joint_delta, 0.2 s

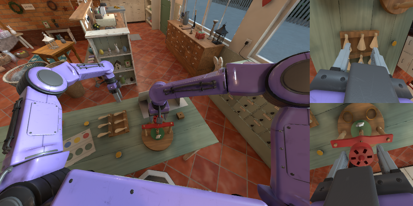R joints 128 3 53 101 -33 -66 72, 420 30 1023, 0 0 -100, 32 -95 0, 70. L joints 114 29 25 60 4 -93 -46, 564 320 983, -28 -25 -93, -90 -25 34, 50. Torso joints 820. Base. Camera 125 10 1530, 62 8 -78, 13 -99 0

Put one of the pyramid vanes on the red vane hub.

R506503504502506494500500 B500500500
